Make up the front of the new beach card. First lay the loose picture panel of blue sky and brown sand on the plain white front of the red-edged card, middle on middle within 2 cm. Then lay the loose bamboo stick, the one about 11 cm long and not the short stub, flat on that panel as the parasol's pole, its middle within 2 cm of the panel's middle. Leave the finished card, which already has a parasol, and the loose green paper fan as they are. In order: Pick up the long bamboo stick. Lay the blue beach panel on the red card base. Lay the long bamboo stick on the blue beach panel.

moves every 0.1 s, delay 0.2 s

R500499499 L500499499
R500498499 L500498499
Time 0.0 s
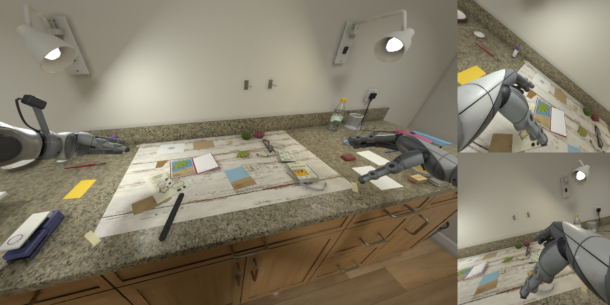C532 R585555331431557545528464589104t509490633i525612635m507613635r489613631e631614253 L415557351575544549564468431104t509510633i525388635m507387635r489387631e354583256

R500495499e500496501 L500495499e500496500
R500491498e499492500 L500491498e500492500
R499486498e499487500 L500486498e501488500
R499482498e500483500 L500483498e501484500
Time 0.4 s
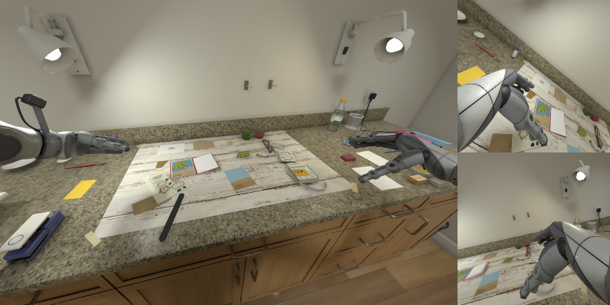C532 R585555331431557545528464589104t509490633i525612635m507613635r489613631e632614253 L415557352575544549564468431104t509510633i525388635m507387635r489387631e354584256

R500478499e500479501 L499479499e500480501
R500475499e502476502 L499475499e500477501
R500472499e504473504 L500471499e500474503
R500474499e502475503 L500474499e500477502
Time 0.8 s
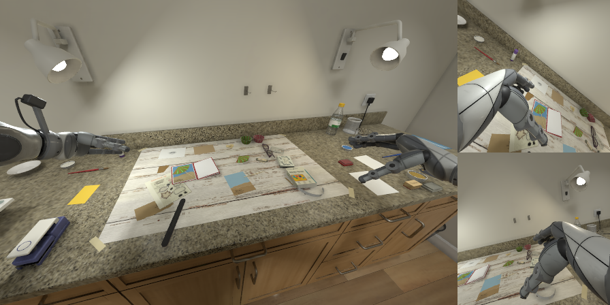C532 R585554331431557545528464589104t509490633i525612635m507613635r489613631e632615253 L415557351575544549564468431104t509510633i525388635m507387635r489387631e354584256

R500477499e500478501 L500477499e500478501
R499478499e500479500 L500478499e500479500
R499477498e500478501 L500477498e500479501
R500479498e499480500 L500479498e501480500
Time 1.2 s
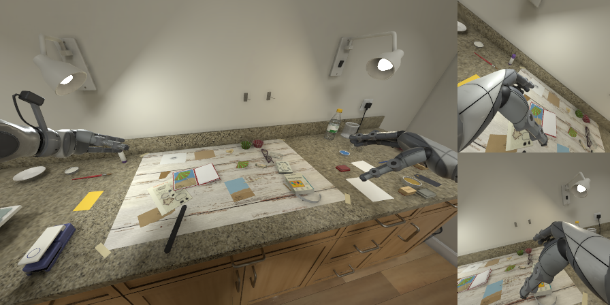C532 R585553331431557545528464589104t509490633i525612635m507613635r489613631e632613254 L415555351575544549564468431104t509510633i525388635m507387635r489387631e354583257

R500479499e499480500 L500478499e501480500
R500477499e500478501 L500477499e500479501
R500478499e500478501 L499478499e500479500
R500478498e500479501 L499478499e500479500
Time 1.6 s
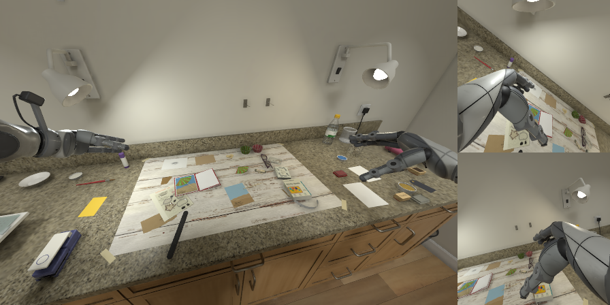C532 R585553331431557545528464589104t509490633i525612635m507613635r489613631e632613253 L415555351575544549564468431104t509510633i525388635m507387635r489387631e354583256

R500478498e500479501 L500479498e500480501
R499479499e500479501 L500479498e501481501
R499479499e500479501 L500478499e501480501
R500478498e500479500 L500478499e500479501
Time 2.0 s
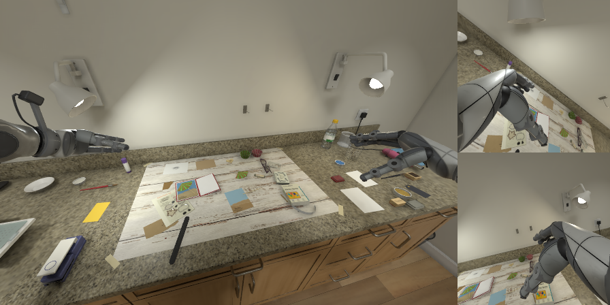C532 R585553331431557545528464589104t509490633i525612635m507613635r489613631e632613253 L415555351575544549564468431104t509510633i525388635m507387635r489387631e354583256

R500478498e500479501 L500478499e500479500
R500479499e499480501 L500479498e500481500
R500479499e499479501 L499479498e501480500
R500479499e499479500 L499479499e501480500
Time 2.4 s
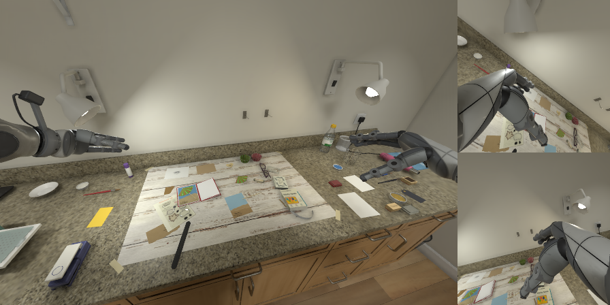C532 R585553331431557545528464589104t509490633i525612635m507613635r489613631e632613253 L415555351575544549564468431104t509510633i525388635m507387635r489387631e354583257

R499477498e500478500 L500477499e500478501
R499477498e500478501 L500477498e500478501
R500477498e500478501 L500478498e500479501
R500478499e500478501 L500478499e501479501
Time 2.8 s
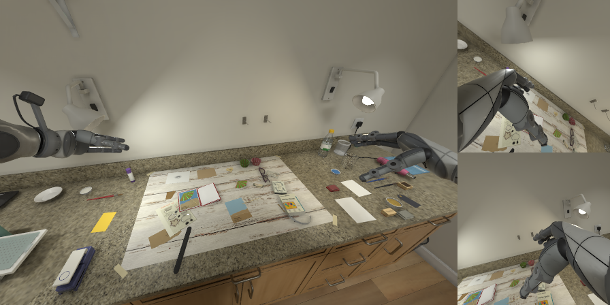C532 R585553331431557545528464589104t509490633i525612635m507613635r489613631e632614253 L415555351575544549564468431104t509510633i525388635m507387635r489387631e354583256

R500478499e500478501 L500478499e501479501
R500478499e500479501 L499478498e500479500
R500479498e499481500 L499480498e500481500
R499483498e497484498 L500484498e501484499
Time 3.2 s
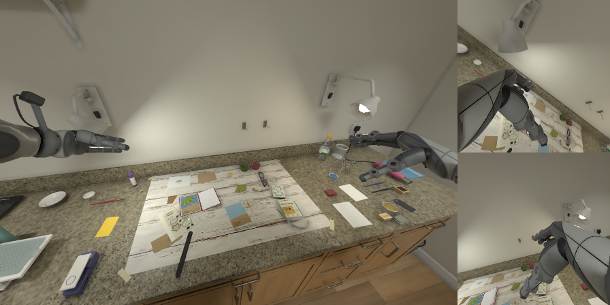C532 R585553331431557545528464589104t509490633i525612635m507613635r489613631e632613253 L415556351575544549564468431104t509510633i525388635m507387635r489387631e354583256

R499488498e497489498 L500488499e501488499
R500493498e498494500 L500493499e501493500
Re500498501
hold
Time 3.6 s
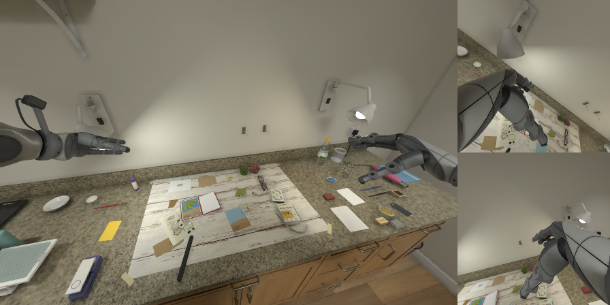C532 R585555331431557545528464589104t509490633i525612635m507613635r489613631e631614252 L415557351575544549564468431104t509510633i525388635m507387635r489387631e354584256

hold
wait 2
Lt501494502i500496498m500498500
Lt505469505i501488495m500487498r499495499
Lt511431498i502472485m499471493r497481493
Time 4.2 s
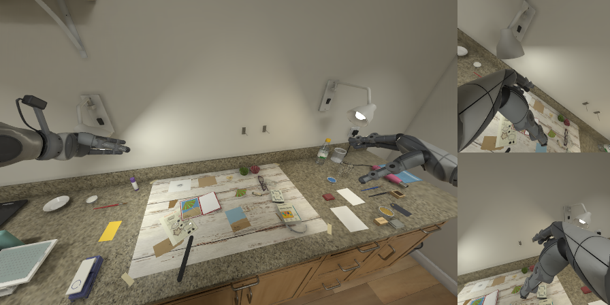C532 R585555331431557545528464589104t509490633i525612635m507613635r489613631e631614252 L415557351575544549564468431104t509510633i525388635m507387635r489387631e354583256

Lt517407476i503467477m499460483r495474488
Lt517419463i503471475m498467482r494467479
Li502484484m499482487r496481487
Lm499490491r498489491
